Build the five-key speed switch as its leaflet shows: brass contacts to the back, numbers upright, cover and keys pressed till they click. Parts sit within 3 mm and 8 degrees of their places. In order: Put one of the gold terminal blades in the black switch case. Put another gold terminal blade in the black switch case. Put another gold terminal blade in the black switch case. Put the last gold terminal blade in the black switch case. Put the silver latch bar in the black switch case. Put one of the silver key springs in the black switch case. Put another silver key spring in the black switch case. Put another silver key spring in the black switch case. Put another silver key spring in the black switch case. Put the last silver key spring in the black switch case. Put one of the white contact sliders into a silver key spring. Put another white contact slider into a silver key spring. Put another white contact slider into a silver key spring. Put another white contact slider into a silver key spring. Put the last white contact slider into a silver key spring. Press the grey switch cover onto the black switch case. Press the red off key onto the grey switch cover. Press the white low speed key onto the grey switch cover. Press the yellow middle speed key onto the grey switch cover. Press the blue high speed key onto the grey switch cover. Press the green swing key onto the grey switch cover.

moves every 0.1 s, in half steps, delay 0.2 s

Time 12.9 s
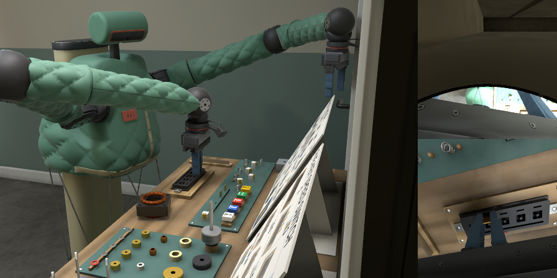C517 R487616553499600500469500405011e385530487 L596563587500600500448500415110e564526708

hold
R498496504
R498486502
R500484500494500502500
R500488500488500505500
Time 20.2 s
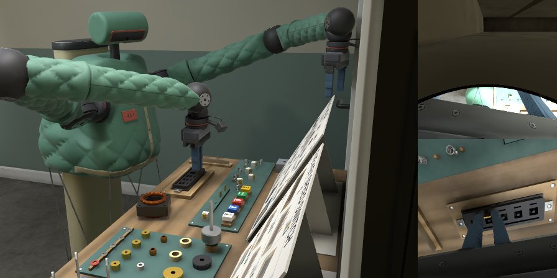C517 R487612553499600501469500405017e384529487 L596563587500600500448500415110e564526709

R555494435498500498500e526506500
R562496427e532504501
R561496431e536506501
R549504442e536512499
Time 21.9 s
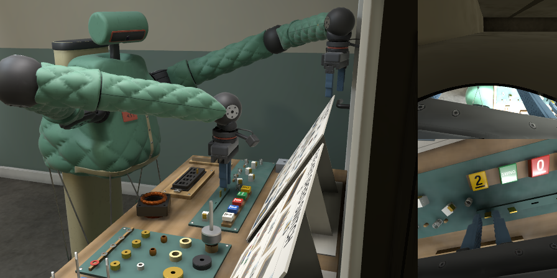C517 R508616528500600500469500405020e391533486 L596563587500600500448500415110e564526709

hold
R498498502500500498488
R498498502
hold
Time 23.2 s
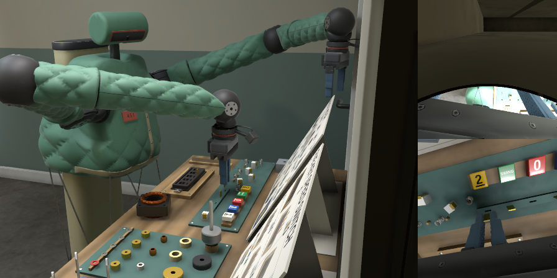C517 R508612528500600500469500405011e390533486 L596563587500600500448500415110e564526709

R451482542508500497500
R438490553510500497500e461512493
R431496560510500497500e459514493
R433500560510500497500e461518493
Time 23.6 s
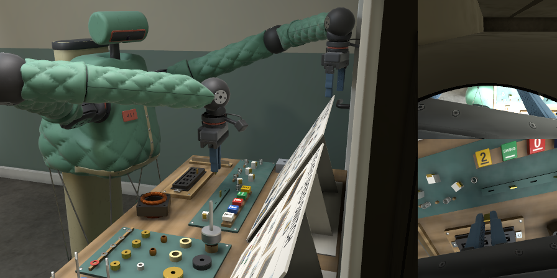C517 R500606535502600505469505405011e383532486 L596563587500600500448500415110e564526709

R444510549e471520492
R461520533506500500500e488518495
R481526518
R493522509
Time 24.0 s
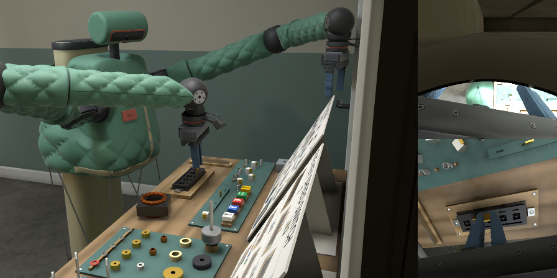C517 R487608545504599510469511405011e373535485 L596562587500600500448500414110e564526709

R498512504
hold
hold
hold
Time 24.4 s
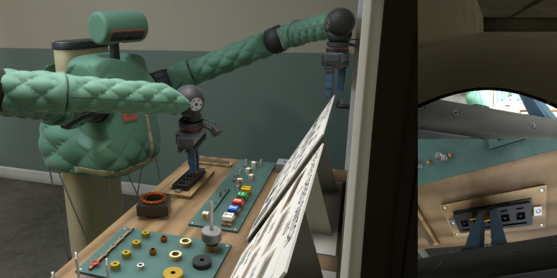C517 R485612547504599512469512406011e372537484 L596563587500600500448500415110e564526709

R500500502
R500504502
R500504502
R498502504
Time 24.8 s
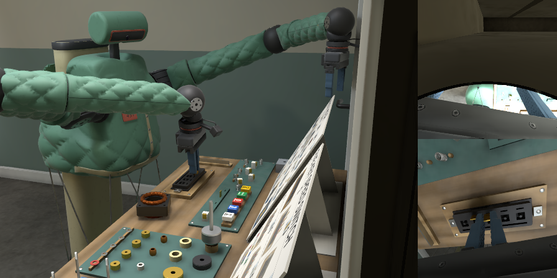C517 R486612546504599512469512406011e372537484 L596563587500600500448500415110e564526709

R496500504
R494502504
R494502500
R496500496498500502500
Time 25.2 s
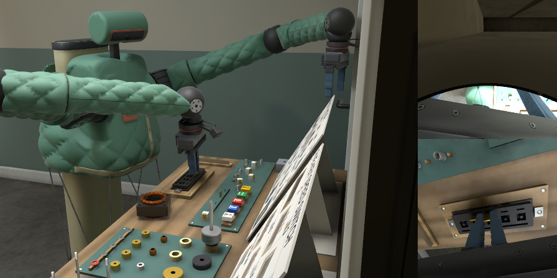C517 R485613547504599512469512406011e372537484 L596563587500600500448500415110e564526709

R498502498492500505500
R500504502486500505500
R500502504488500503500
hold
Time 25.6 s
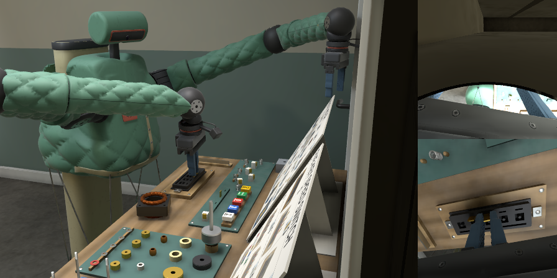C517 R485614546502600509469509405011e373537484 L596563587500600500448500414110e564526709

hold
hold
R500502504494500502500
R500506504490500503505
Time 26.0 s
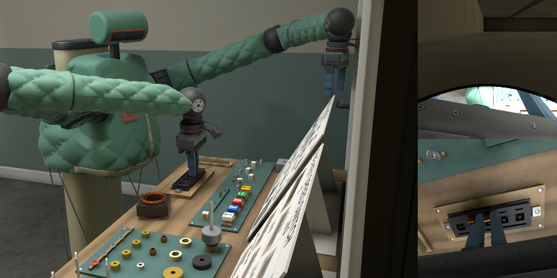C517 R485615546501600505469505405011e375536484 L596563587500600500448500415110e564526709

R500504504492500503500
hold
hold
hold
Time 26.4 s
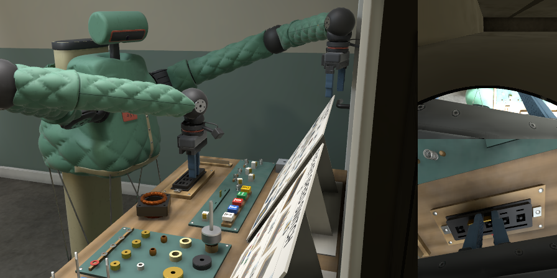C517 R485616546500600500469500405016e378534485 L596563587500600500448500415110e564526709

hold
hold
R500486504
R502474500500500500504e508488505
R507468489
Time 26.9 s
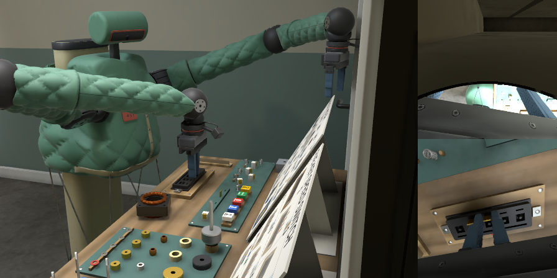C517 R485616546500600500469500405016e378534485 L596563587500600500448500415110e564526709

R518470474
R534478451
R548490430e524504500
R557496417e532504499
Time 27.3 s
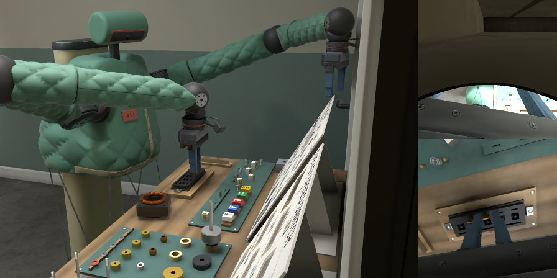C517 R487611544500600500469500405020e377532486 L596563587500600500448500414110e564526709

R559498415e536506499
R550502426
R541508440498500498500
R527514464
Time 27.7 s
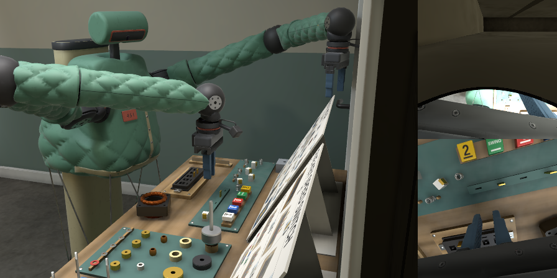C517 R498610527499600501469501405020e381533485 L596563587500600500448500415110e564526709

R513518483
R504512496
hold
hold
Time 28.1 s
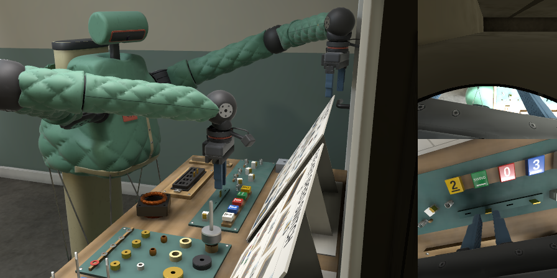C517 R504613518500600501469500405020e384535485 L596563587500600500448500415110e564526709

hold
R498504502
R498512502
R498516502e518504501
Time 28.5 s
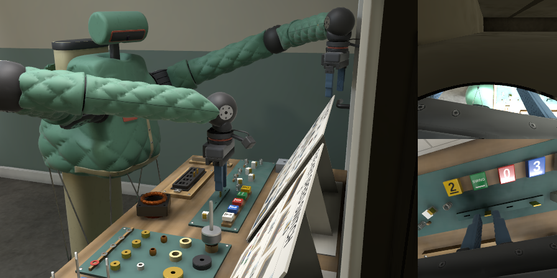C517 R505614518500600500469500405020e384536485 L596563587500600500448500415110e564526709

R500516502
R500508504
R498502502
R498498502
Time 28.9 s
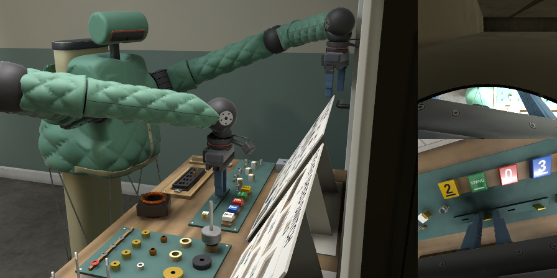C517 R505618518500600500469500405020e385536485 L596563587500600500448500415110e564526709

R498498502498500500488
hold
hold
hold
hold
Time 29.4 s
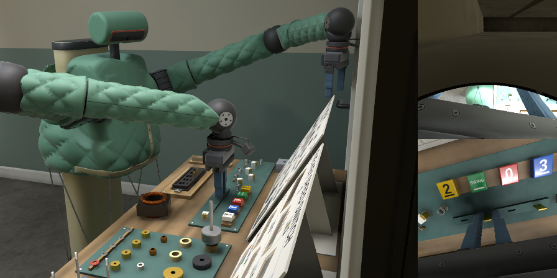C517 R504618518500600500469500405020e385536485 L596563587500600500448500415110e564526709

hold
hold
hold
hold
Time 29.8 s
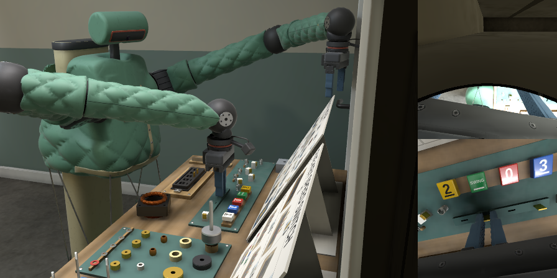C517 R504618518500600499469499405011e385536485 L596563587500600500448500415110e564526709

hold
R500484502
R498472502
R496456504502500500500
R493448511
R482452522504500500500e492488503
R469464535506500498500e484494501
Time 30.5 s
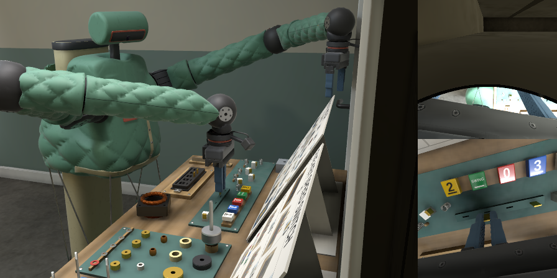C517 R504615517500600500469500405011e384535485 L596563587500600500448500415110e564526709

R454480550508500497500e474504498
R441490563508500497500e465514495
R434496572510500497500e463518495
R434500572510500497500e463518495
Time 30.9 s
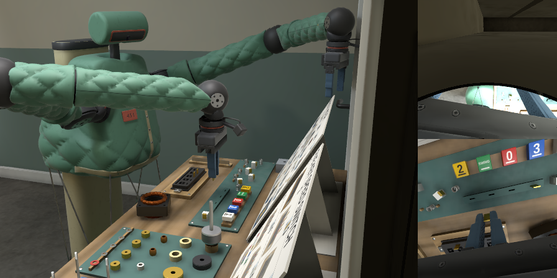C517 R500606522501600503469503405011e377534485 L596563587500600500448500415110e564526709

R447510559510500499500e473518494
R463518541
R482524524504500500500
R493524511
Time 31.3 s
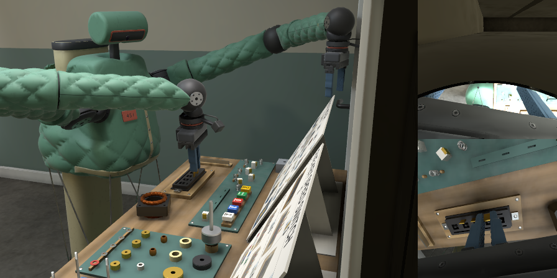C517 R486607537504599510469511406011e368537484 L596562587500600500448500415110e564526709

R498514502
R498502502
hold
hold
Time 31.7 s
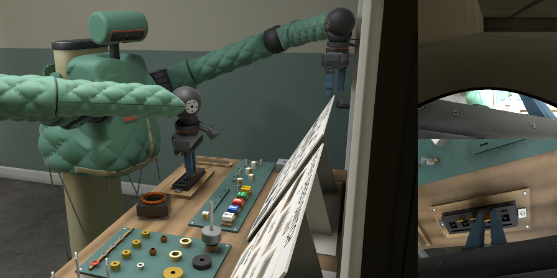C517 R483612540504599512469512406011e367540483 L596563587500600500448500414110e564526709

R500498502
R500502502
R500504502
R498502504
